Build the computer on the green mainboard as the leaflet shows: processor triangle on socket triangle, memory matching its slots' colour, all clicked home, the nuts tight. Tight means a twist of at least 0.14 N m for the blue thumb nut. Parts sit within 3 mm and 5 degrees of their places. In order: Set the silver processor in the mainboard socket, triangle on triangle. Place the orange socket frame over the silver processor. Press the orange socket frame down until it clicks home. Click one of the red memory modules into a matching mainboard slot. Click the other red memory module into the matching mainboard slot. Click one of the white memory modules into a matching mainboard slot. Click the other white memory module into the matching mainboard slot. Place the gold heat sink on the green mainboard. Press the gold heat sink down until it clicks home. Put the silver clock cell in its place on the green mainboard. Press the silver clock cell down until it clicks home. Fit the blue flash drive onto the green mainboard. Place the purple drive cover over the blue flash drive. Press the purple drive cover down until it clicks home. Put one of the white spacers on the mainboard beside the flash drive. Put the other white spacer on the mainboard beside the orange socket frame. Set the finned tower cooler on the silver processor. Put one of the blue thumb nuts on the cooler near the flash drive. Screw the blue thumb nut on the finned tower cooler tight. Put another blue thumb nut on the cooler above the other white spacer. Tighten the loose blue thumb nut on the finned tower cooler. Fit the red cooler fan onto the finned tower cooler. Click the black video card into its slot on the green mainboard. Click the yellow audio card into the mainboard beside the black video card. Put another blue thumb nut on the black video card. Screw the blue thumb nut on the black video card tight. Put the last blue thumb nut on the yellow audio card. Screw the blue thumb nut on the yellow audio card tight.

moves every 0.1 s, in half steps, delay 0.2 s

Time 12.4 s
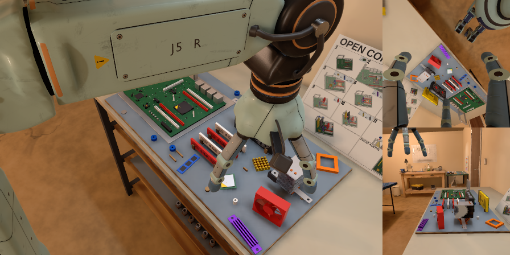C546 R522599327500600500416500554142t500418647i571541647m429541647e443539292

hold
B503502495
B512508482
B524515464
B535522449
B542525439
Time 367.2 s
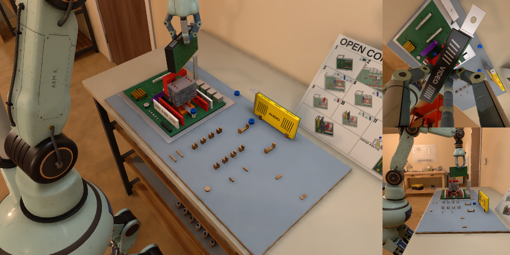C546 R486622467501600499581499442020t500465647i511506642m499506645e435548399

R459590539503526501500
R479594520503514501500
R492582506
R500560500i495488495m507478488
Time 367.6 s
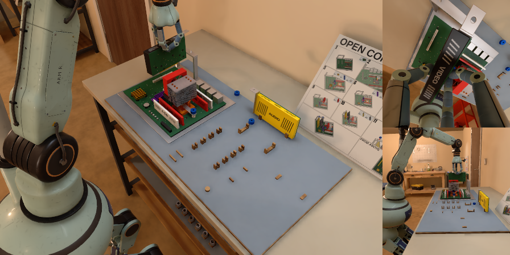C546 R474639478501600499563499423020t500464646i511506642m499506645e435551406

R502534499
R500514500
hold
hold
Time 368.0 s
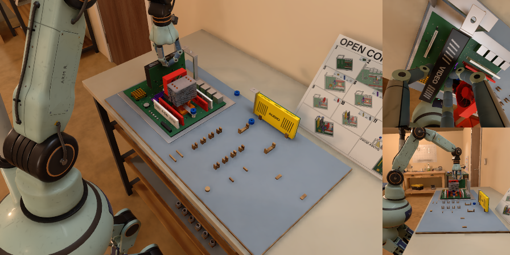C546 R473651479500600499563499422020t500465646i511506642m499506645e437553408

Rt500527489i496487495m507478489
hold
hold
hold
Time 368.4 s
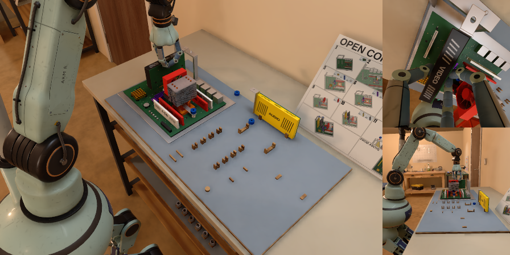C546 R473651479500600500563500422020t500465646i511506643m499506645e437553408

R500476500500502500500
R502454499
R507442501503502501500
R513438503505506502500
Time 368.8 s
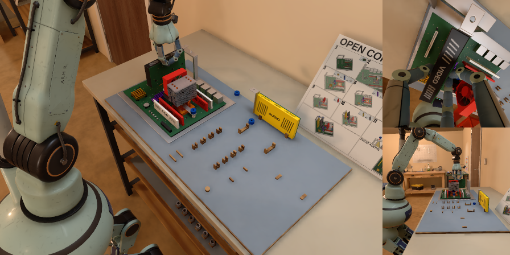C546 R474645479500600500562500421020t500465646i511506643m499506645e436552407

R516440505505508502500
R516452505504506503500
R513472504503504501500
R508494503
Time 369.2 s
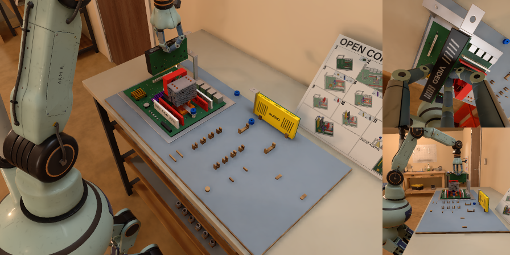C546 R477633480499600503558503419020t500465646i511506643m499506645e436551404

R503522501503502501500
R500546500t500528489m506479490
R500560500500500500500
R500566500
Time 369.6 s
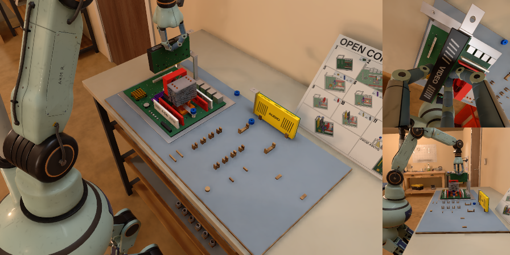C546 R478640480499600504557504418020t500465646i511506643m499506645e437551405

R500554500
R500536500
R499518498
hold
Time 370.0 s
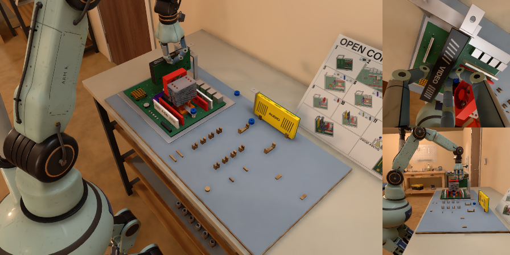C546 R478650480499600504557504418020t500465646i512506643m499506645e439554408

hold
hold
R500498500
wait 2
R500500500
R498506501498502501500
R498508501
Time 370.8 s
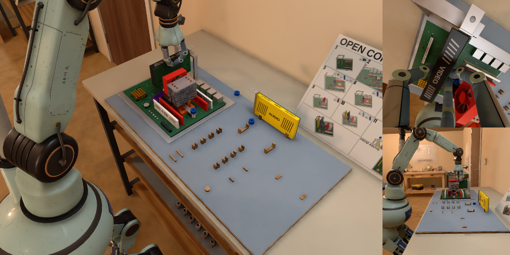C546 R478651480499600504557504418020t500465646i512506643m499506645e439554408

R500508500
R500506500
R500506500
R500504500
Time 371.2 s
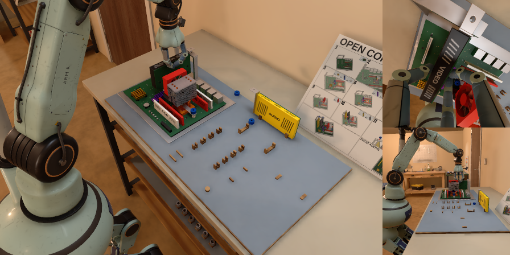C546 R477653480499600503557503418020t500465646i512506643m499506645e439555409

R500504500
R500504500
hold
R500500500
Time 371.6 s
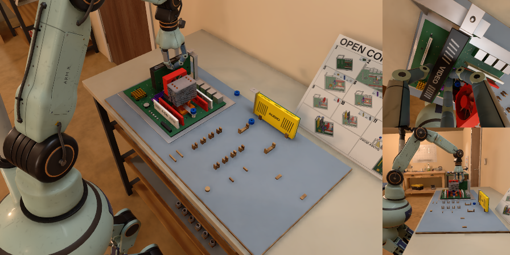C546 R478655480499600503557503418020t500465646i512506643m499506645e439555410

hold
hold
R499498498502500499500
R501500497503500496500
R502500499503500496500
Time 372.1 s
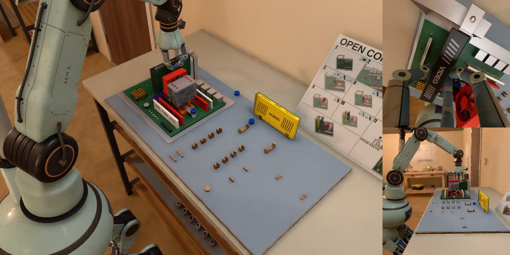C546 R477655480499600504557504418020t500465646i512506643m499506645e439555410

hold
R499498498499500503500
R497498499496500505500
R497498499496500505500
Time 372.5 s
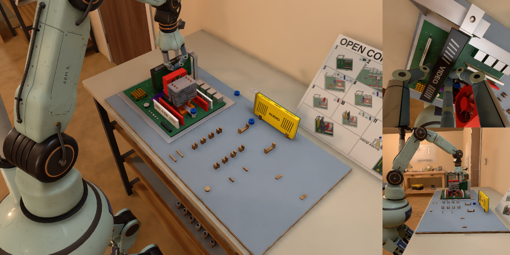C546 R478655480499600504557504418020t500465646i512506643m499506645e439555409

R499498498497500504500
R502498499502500499500
R501500502504500495500
R501498502504500495500
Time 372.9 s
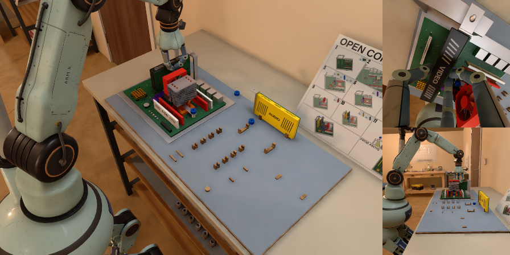C546 R478655480499600503557503418020t500465646i512506643m499506645e440555410

R500498500503500496500
R499498498500500500500
R499500498496500506500
R499500498495500507500
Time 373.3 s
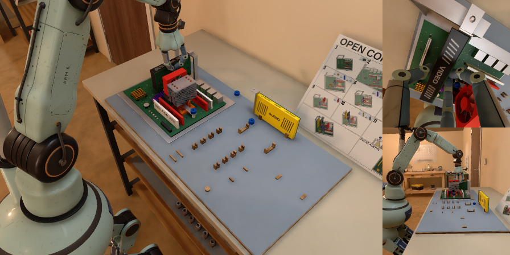C546 R477655480499600504557503418020t500465646i512506643m499506645e439555409

hold
R500498500502500499500
R501498502504500495500
R503498501505500493500
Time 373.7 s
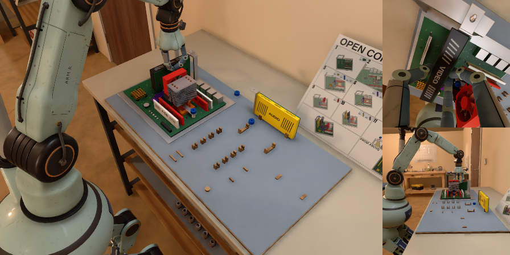C546 R477656480498600503557503418020t500465646i512506643m499506645e440555410

hold
R500500500498500501500
R497500499496500505500
hold
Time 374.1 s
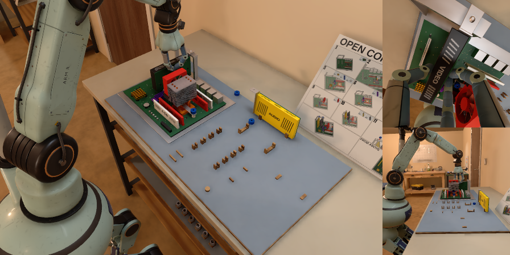C546 R478656480499600503557503418020t500465646i512506643m499506645e439555410

hold
R502498499502500499500
hold
hold
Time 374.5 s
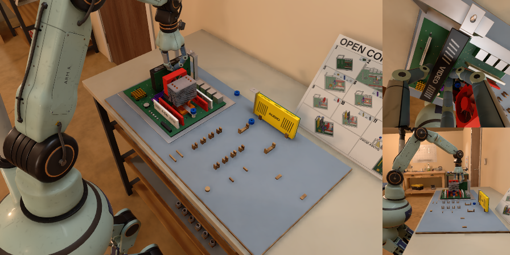C546 R478656480499600503557503418020t500465646i512506643m499506645e440555410

hold
R500502500
R500506500i495487494m505478489
R500508500
R499508498
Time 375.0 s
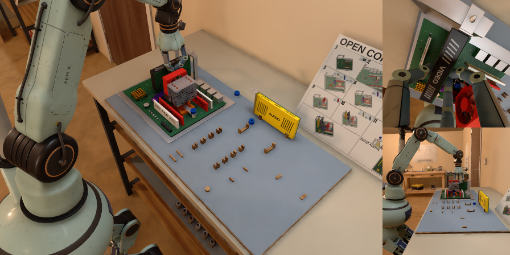C546 R478656480499600503557503418020t500464646i512505643m499506645e440555410

R499512498
R499516498
R499518498
R499522498m504479491
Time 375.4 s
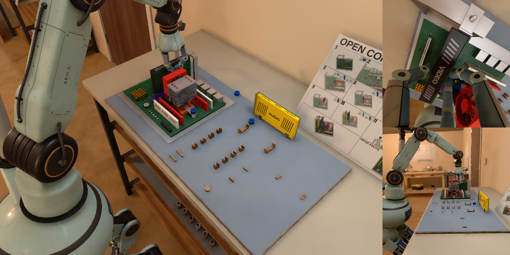C546 R478657480499600504557504418020t500464646i512505642m499505645e440555410

R500524500
R500526500t500526491i484492490m518484482
R501500502500500500500
R500500500498500501500
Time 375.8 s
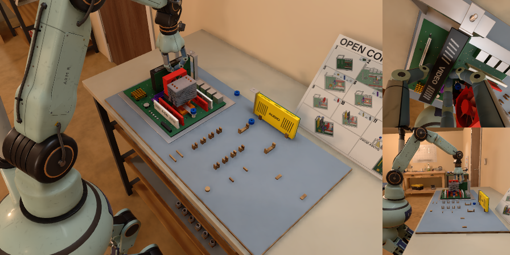C546 R477657480499600505557505418020t500465646i511506642m500506644e440555410

R502502499
hold
hold
R502502499
R500498500500500500500
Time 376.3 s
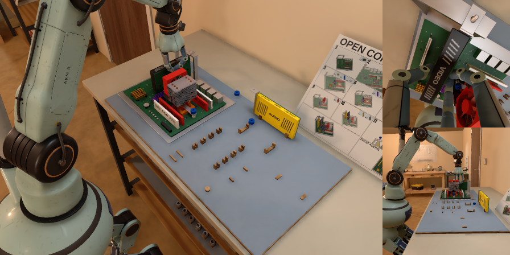C546 R477657481499600504557504418020t500466646i511507642m500507644e440555410

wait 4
R502502499t500514496i491495495m511490491
R501502497497500499500t500501500i499499500m501499500
R501504497t500498500i502501500m498501500
R501504497t500497500i504502500m496502500
Rt500492499i513507501m486506500
Rt500488500i517509503m472512502
